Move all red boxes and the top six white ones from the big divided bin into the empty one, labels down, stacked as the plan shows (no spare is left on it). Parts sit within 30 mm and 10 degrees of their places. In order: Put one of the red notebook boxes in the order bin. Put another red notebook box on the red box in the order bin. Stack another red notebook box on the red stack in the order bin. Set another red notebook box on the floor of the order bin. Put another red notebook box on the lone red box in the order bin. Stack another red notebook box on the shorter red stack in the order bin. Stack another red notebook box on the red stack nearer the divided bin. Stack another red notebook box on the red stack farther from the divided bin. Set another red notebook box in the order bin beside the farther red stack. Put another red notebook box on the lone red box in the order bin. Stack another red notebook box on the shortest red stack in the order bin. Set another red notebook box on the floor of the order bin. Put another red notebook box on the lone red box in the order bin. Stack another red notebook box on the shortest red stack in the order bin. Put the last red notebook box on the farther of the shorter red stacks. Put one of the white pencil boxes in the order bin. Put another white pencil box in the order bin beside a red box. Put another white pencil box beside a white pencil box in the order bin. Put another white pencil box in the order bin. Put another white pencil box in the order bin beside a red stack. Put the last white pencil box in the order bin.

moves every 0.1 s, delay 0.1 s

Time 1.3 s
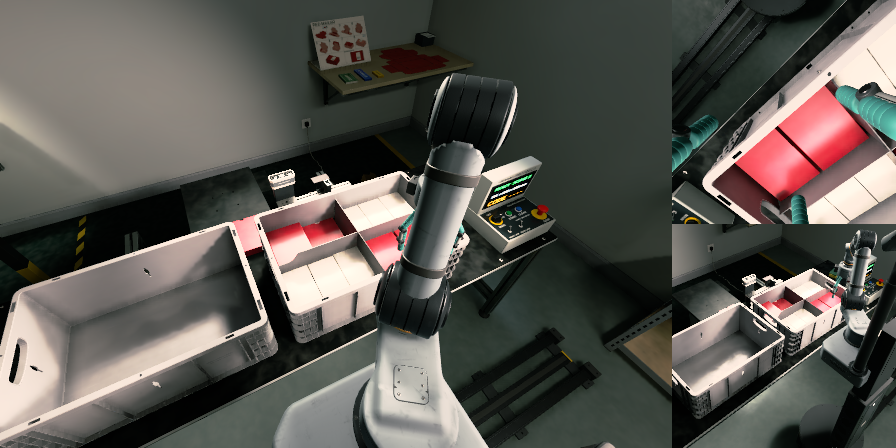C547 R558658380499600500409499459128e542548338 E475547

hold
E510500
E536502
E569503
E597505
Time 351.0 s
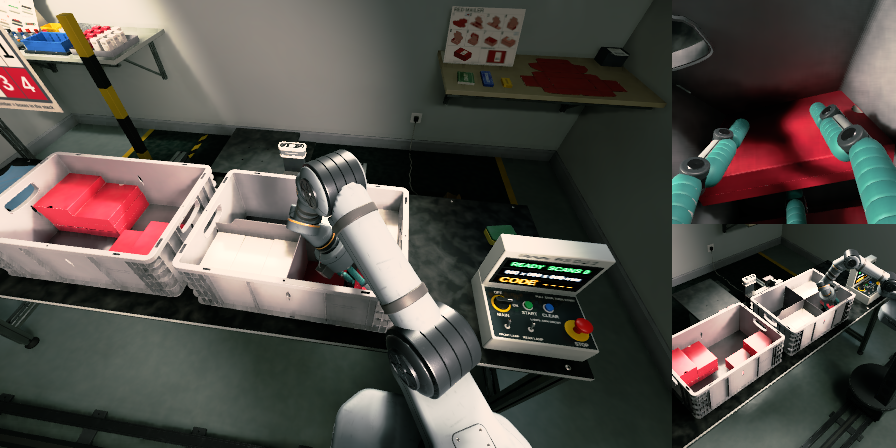C549 R525693362558581489524470408074e499583344 E510549

R500500500500500500460
hold
hold
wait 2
R501500500500500500460
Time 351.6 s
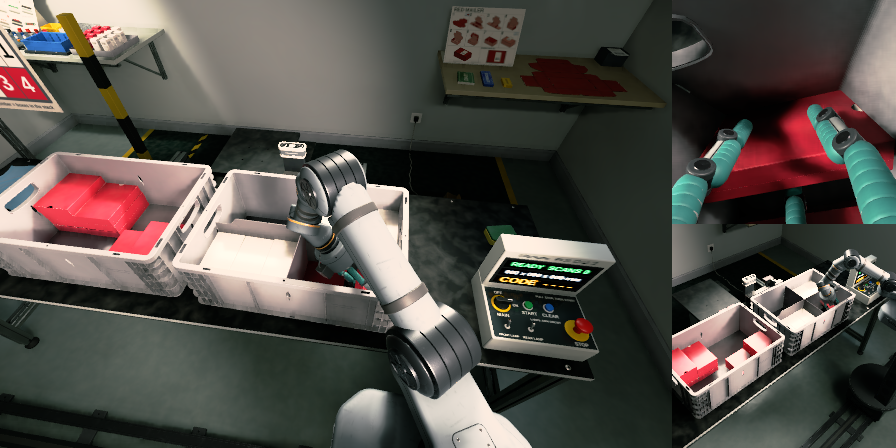C549 R525693362558581489524470408063e499583344 E510549

R501500500500500500460
R500500500500500500463
hold
hold
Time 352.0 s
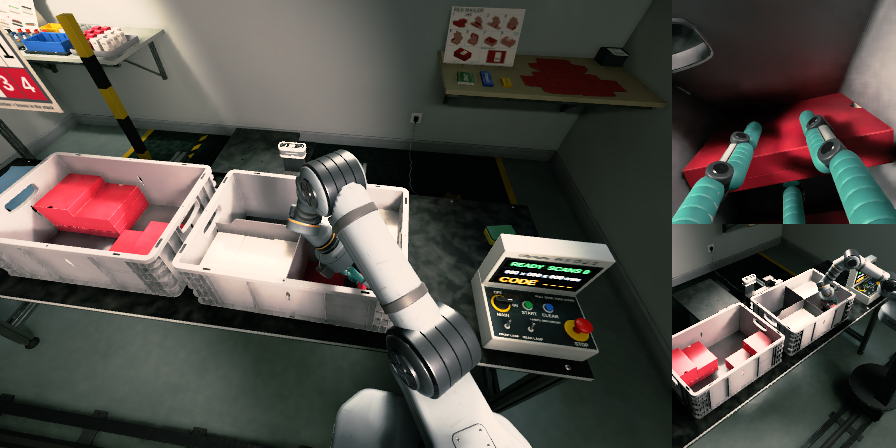C549 R525692362558580489524470408047e499583344 E510549

R499499501
R497491501
R496482501
R496476500
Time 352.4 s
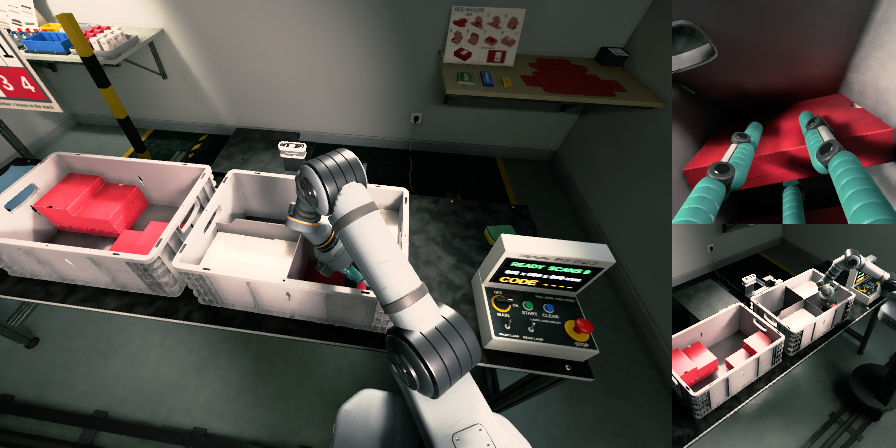C549 R524690362558581489525470408045e499582343 E510549

R496473500
R496467501
R497459501
R499453500
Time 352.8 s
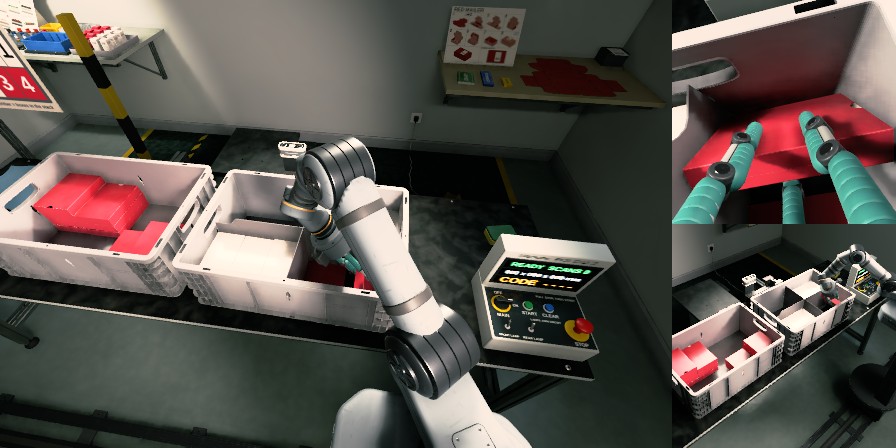C549 R522677362557581489525470408045e501574339 E510549

R500450500
R499448501
R499448501500500498500
R499449500
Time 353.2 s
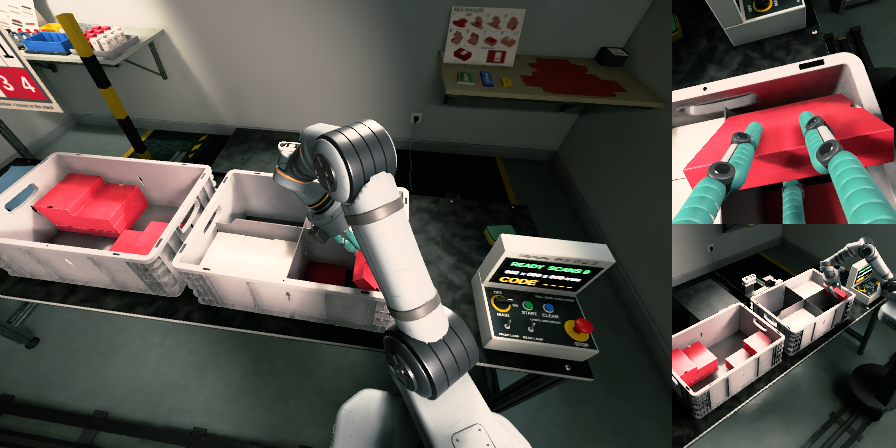C549 R522655362557582489525471408045e506562331 E510549

R500450501
R503454507
R507462514500499498500
R510478519
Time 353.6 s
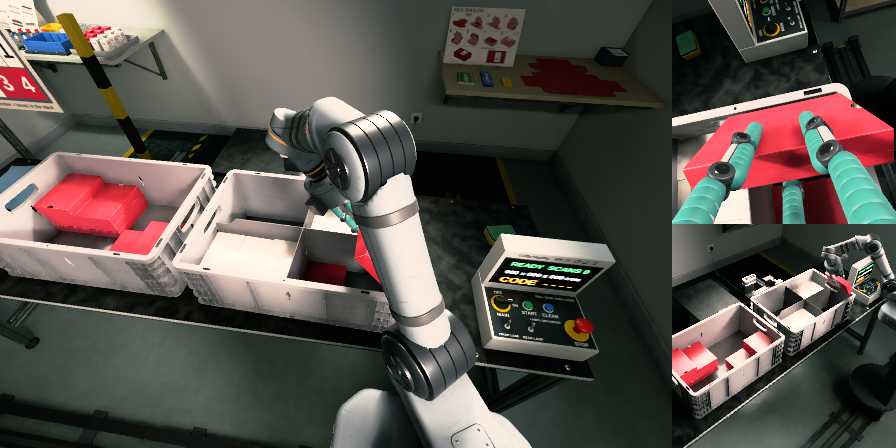C549 R522635364557581490525471408045e509556325 E510549

R511493520500498499500
R508500513
hold
hold
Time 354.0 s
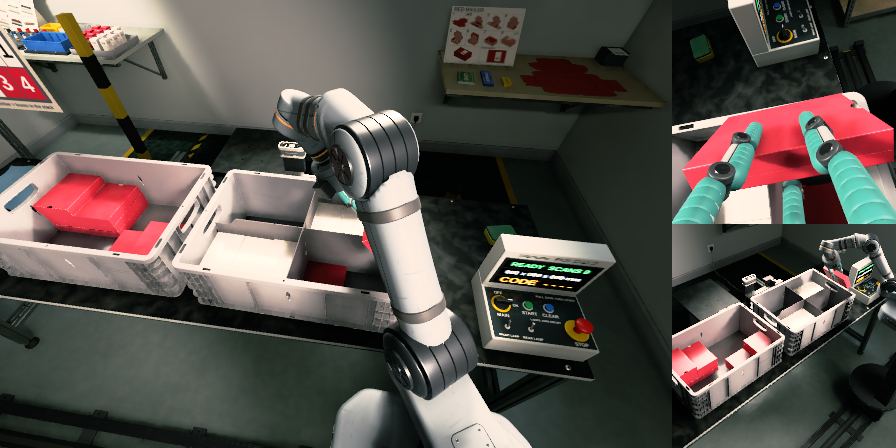C549 R526631370558581490527470408045e511557327 E510549

R500500500
hold
B500503500
R500499500 B500508500
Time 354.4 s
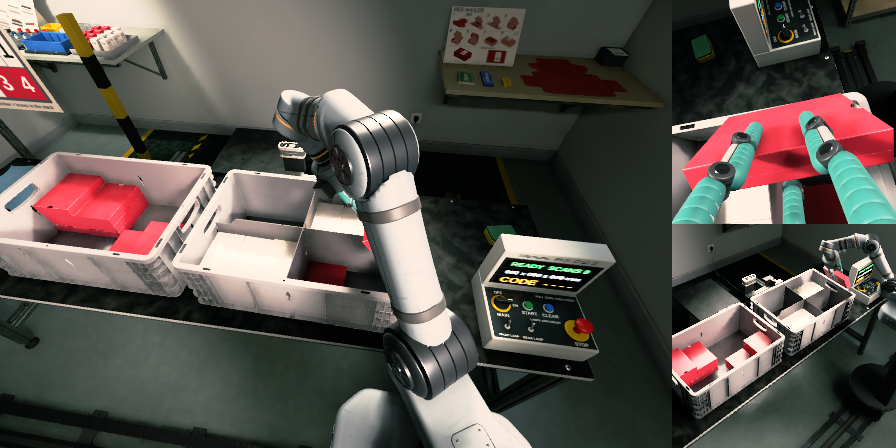C549 R526631370558581491527470408045e511557327 E510549

B500515500
R498500500500500499500 B499521500
B499526500
B499532500
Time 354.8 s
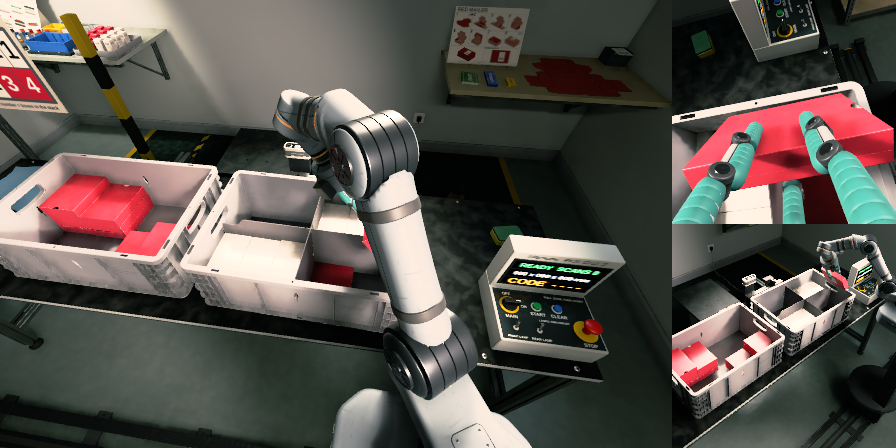C549 R526631370558581491527470408045e512557327 E510549

B498537500
B498542500
B499547500
B499551499
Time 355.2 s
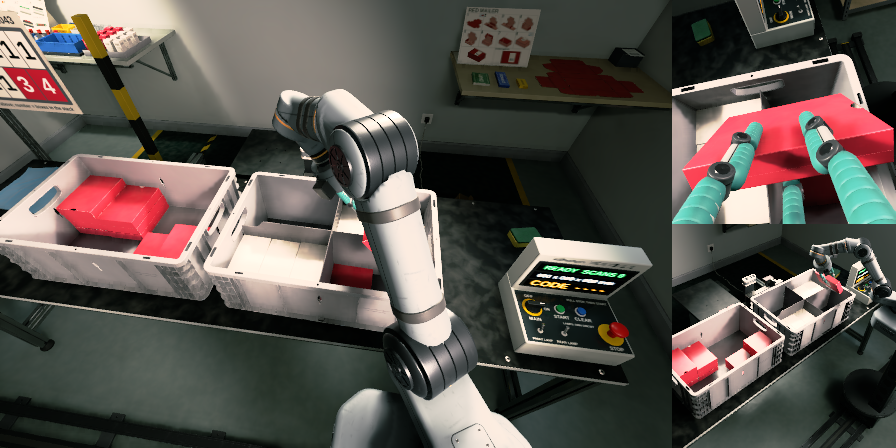C549 R526631370558581491527470408045e513557327 E510549

B498555499
B497559500
B497563500
B498566500
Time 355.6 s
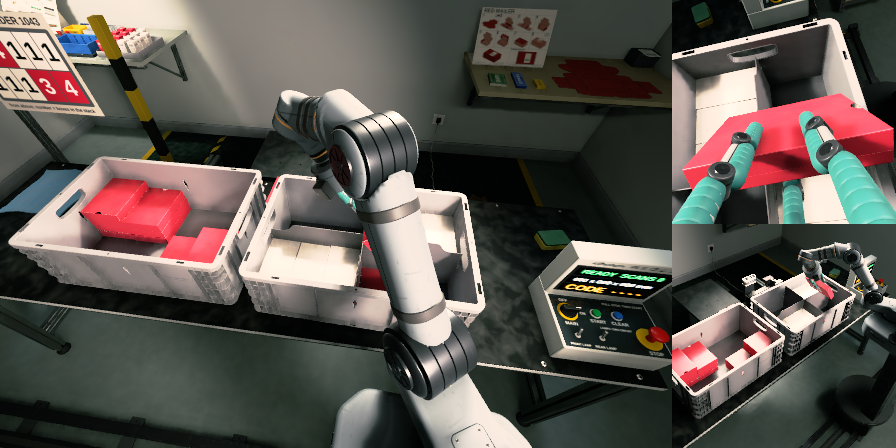C549 R526631370558581491527470408045e514557327 E510549

B498569500
B497570500
B497572499
B497573499
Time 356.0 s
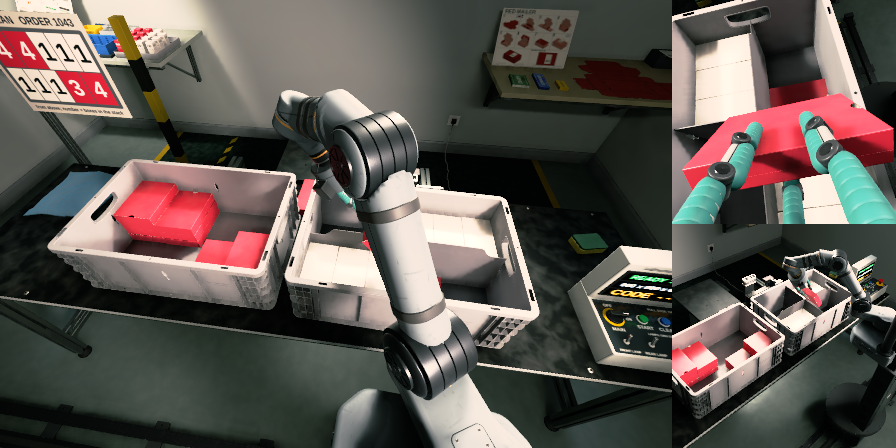C549 R526631370558581491527470408045e515557327 E510549

B497574500
B498574500
R500499500 B497574500
B497573500
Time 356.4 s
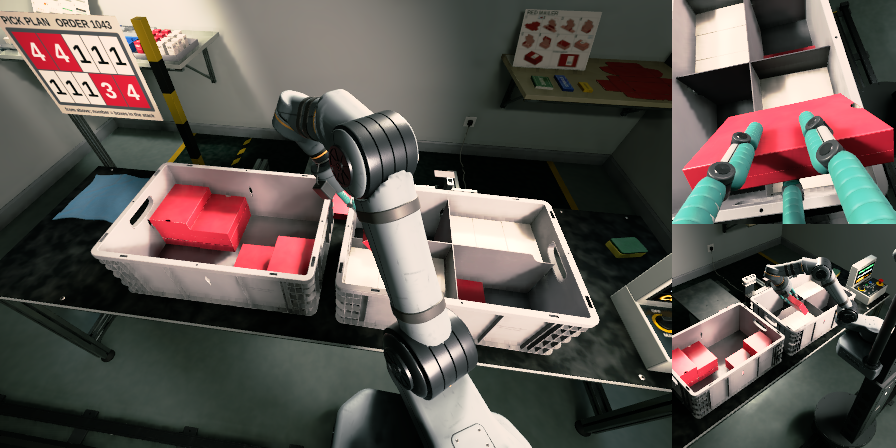C549 R526631370558581491527470408045e515557327 E510549

B498572500
B497570499
B497568499
B497566500
